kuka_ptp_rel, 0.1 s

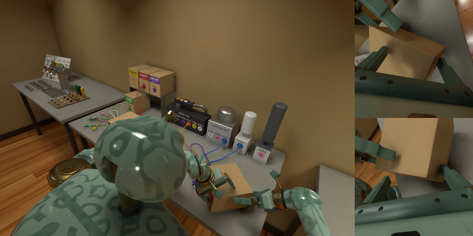R joints 61 44 -43 92 134 -91 -4, 542 -151 101, -4 80 -60, 87 -26 -41, 110. L joints 98 17 -92 113 78 -81 -7, 495 -65 105, 42 -39 -82, -61 56 -57, 110. Torso joints 221. Base. Camera 6 -177 732, 70 50 -51, 60 -80 4

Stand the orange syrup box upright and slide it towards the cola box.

R: PTP_REL {A1 0.44, A2 -0.05, A3 -0.07, A4 0.02, A5 0.17, A6 -0.14, A7 0.41}
R: GRIP(108.2)
L: PTP_REL {A1 0.35, A2 0.11, A3 0.20, A4 0.03, A5 0.51, A6 -0.08, A7 -0.15}
L: GRIP(109.0)
